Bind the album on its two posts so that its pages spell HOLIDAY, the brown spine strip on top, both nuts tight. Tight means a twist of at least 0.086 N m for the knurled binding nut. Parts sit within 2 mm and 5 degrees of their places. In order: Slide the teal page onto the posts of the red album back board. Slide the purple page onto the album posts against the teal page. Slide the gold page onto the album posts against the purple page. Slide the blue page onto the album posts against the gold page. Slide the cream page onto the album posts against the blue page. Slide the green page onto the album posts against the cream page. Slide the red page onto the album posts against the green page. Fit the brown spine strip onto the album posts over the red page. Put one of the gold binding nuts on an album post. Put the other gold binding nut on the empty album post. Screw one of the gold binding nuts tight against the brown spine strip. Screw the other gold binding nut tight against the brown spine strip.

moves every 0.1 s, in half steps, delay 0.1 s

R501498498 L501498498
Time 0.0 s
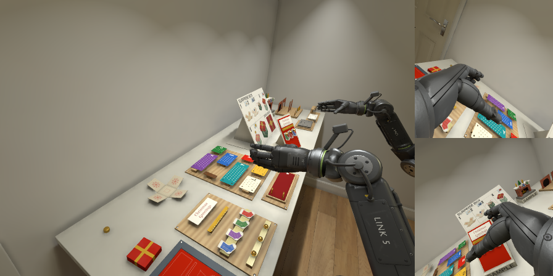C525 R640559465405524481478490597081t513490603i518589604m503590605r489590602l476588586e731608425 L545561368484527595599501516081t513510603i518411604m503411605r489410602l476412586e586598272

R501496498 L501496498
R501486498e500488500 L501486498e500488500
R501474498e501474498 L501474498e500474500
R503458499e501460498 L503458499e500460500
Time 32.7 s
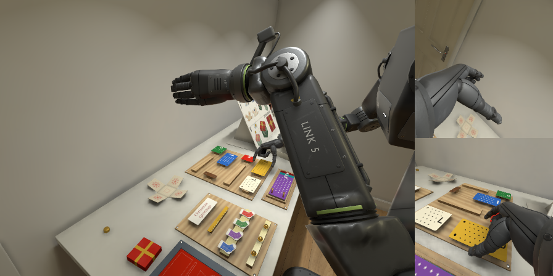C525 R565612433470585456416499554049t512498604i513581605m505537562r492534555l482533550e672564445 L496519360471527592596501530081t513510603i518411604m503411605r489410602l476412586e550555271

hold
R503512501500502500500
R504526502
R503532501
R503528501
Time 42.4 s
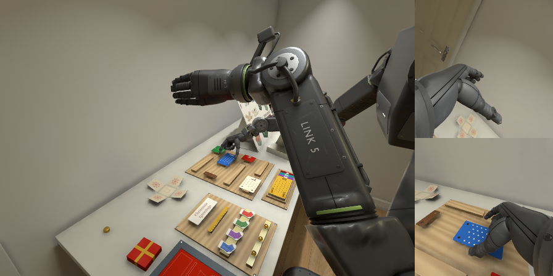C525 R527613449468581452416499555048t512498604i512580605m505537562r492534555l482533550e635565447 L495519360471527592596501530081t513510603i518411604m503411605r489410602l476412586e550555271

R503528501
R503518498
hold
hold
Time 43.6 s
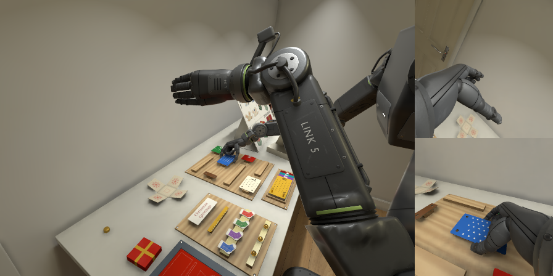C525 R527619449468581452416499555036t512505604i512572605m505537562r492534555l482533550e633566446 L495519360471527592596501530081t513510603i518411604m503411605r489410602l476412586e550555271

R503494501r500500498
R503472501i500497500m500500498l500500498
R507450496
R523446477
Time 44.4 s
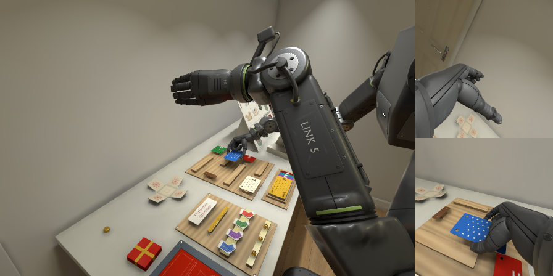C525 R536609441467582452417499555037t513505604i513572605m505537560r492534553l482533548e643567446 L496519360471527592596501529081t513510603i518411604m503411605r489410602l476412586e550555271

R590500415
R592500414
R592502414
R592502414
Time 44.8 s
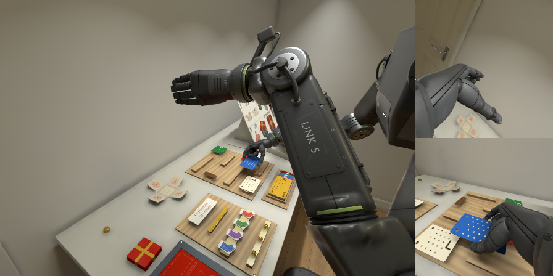C525 R552609425467582452417499555037t513505604i513572605m505537560r492534553l482533547e660571439 L496519360471527592596501529081t513510603i518411604m503411605r489410602l476412586e550555271

R590502415
R587500417e579492453
R581500423t499503500m500500499r500501499
R566500437
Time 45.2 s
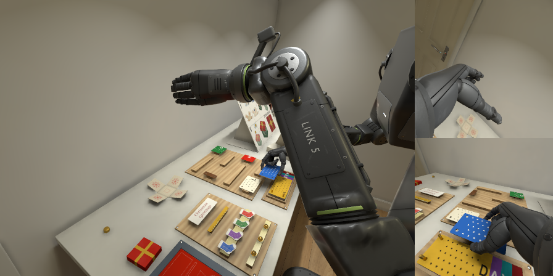C525 R568610410467582452417499555037t513505604i513572605m505537560r492534553l482533547e675571430 L496519360471527592596501529081t513510603i518411604m503411605r489410602l476412586e550555271

R549500454
R528500474
hold
hold
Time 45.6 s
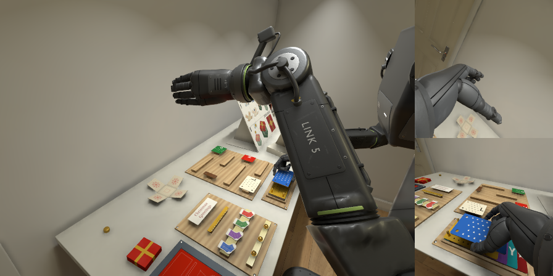C525 R576610402467581452416499555036t512505604i513572605m505537559r492534552l482533547e684569423 L496519360471527592596501530081t513510603i518411604m503411605r489410602l476412586e550555271

hold
R494504487499498498500
R485508474499498496500
R482510469
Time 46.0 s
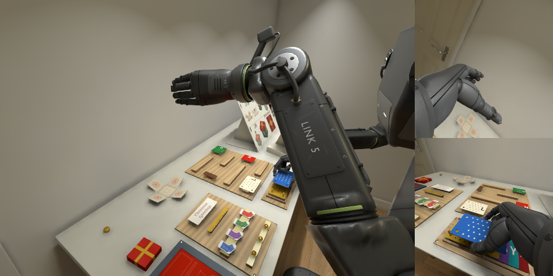C525 R576610401468582451416500554036t512505604i513572605m505537559r492534552l482533547e684569423 L496519360471527592596501530081t513510603i518411604m503411605r489410602l476412586e549555271

R482508473
R491508482
R497508492
R502510499
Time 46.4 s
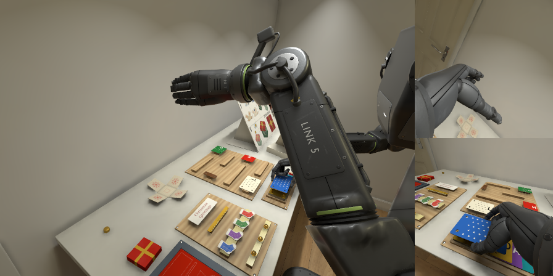C525 R573612397470582451416501554036t512505604i513572605m505537559r492534552l482533547e680573419 L495519360471527592596501530081t513510603i518411604m503411605r489410602l476412586e549555271

R503510501
hold
R502504503t501502501
R499502503
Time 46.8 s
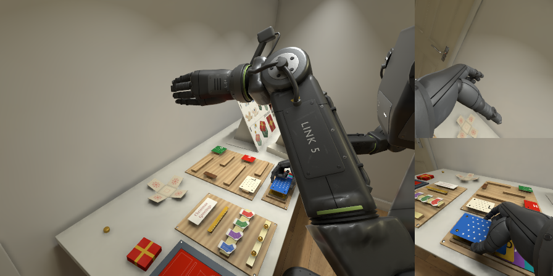C525 R573614397470582451416501554036t512505604i513572605m505537559r492534552l482533547e680573418 L495519360471527592596501530081t513510603i518411604m503411605r489410602l476412586e549555271

R498502501
R498502497
R501502494
R505502497
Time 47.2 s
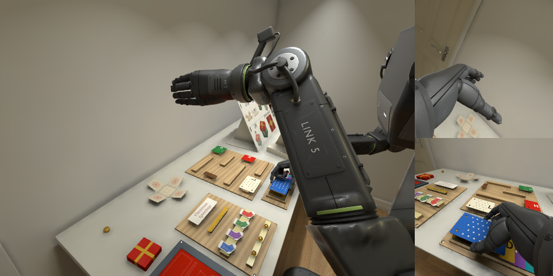C525 R572614397470582451416501554037t512505605i513572605m505537559r492534552l482533547e680573418 L495519360471527592596501530081t513510603i518411604m503411605r489410602l476412586e550555271

R509502499
R506502501
R502504503
R501508502
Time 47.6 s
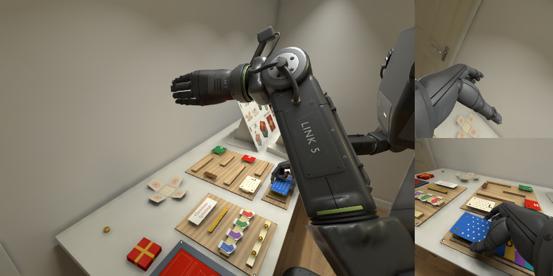C525 R573615397470582451416501554037t513505605i513572605m505537559r492534552l482533547e680573418 L496519360471527592596501530081t513510603i518411604m503411605r489410602l476412586e549555271

R500512500
R502514499t500503500
R502512499
hold
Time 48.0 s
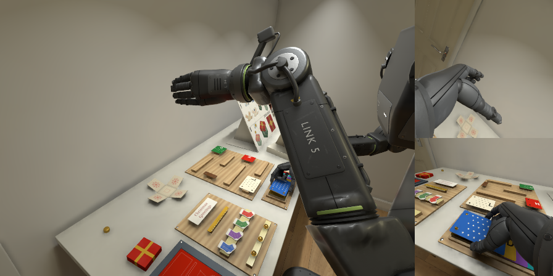C525 R573617397469582451416501554036t513506605i513571605m505537559r492534552l482533547e680573418 L495519360471527592596501530081t513510603i518411604m503411605r489410602l476412586e549555271

Rt499503500
hold
hold
Rt500502500i500498500
Rt501500500i500499500
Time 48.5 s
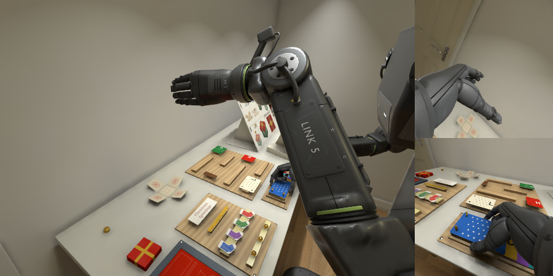C525 R573618397470582451416501554037t513505605i513573605m505537559r492534552l482533547e680573418 L495519360471527592596501530081t513510603i518411604m503411605r489410602l476412586e550555271

Rt500499500i500501500
Rt500498500i500502500
Rt500497500i500503500
Rt500497500i500503500
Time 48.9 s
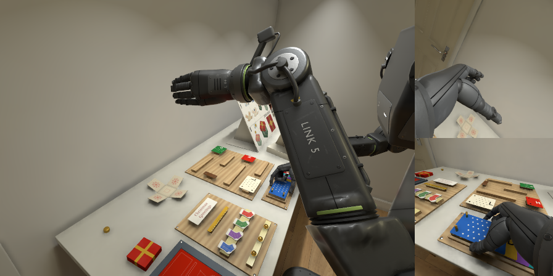C525 R573618397470582451416501554040t513503605i513575605m505537559r492534552l482533547e680573417 L495519360471527592596501530081t513510603i518411604m503411605r489410602l476412586e549555271

Rt500495500i500506500m500500501r500500501l500500501
Rt499496500m500500502r500500502
Rm500500503
Rl500500502
R503486501r500500501
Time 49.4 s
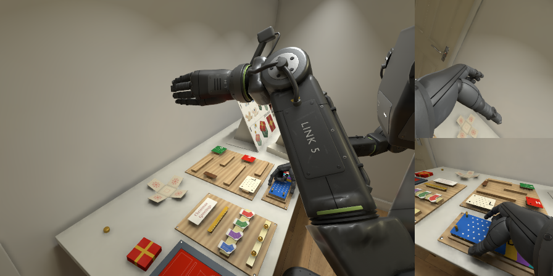C525 R573618397470582451416501554048t513498605i513581605m505537561r492534554l482533548e680573417 L495519360471527592596501530081t513510603i518411604m503411605r489410602l476412586e549555271

R503462501
R491448504
R471448507502500499500
R446462512504500499500
